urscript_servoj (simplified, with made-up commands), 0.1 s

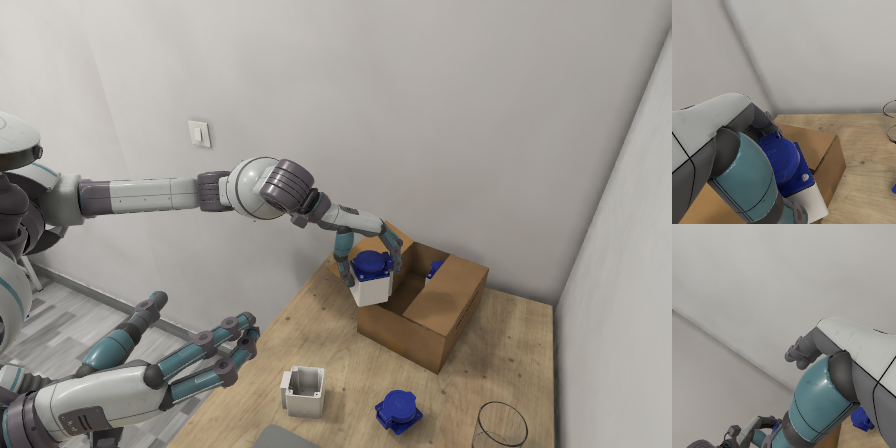R joints 23 45 61 140 75 -57 91, 503 -465 377, 70 72 4, 71 -70 10, 119, tips 21 -14 152, 30 130 154, 6 130 155. L joints 115 2 -65 84 38 -85 68, 833 -271 217, 19 -23 -96, -97 9 -21, 77, tips 22 -10 154, 30 -108 155, 6 -107 155. Torso joints 366. Camera 548 -845 715, 29 81 -51, 94 -33 1
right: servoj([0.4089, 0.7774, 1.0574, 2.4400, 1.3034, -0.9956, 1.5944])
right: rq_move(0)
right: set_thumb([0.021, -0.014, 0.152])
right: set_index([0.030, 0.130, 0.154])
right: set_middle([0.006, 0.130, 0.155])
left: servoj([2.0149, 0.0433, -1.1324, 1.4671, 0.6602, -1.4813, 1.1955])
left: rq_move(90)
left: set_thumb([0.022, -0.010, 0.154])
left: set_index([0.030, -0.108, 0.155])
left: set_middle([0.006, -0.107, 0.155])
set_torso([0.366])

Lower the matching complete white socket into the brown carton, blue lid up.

right: servoj([0.4088, 0.7769, 1.0579, 2.4399, 1.3045, -0.9954, 1.5932])
left: servoj([2.0332, 0.0199, -1.1479, 1.3981, 0.5982, -1.5465, 1.2930])
left: rq_move(122)
left: set_thumb([0.023, -0.034, 0.151])
left: set_index([0.030, -0.096, 0.155])
left: set_middle([0.006, -0.095, 0.153])
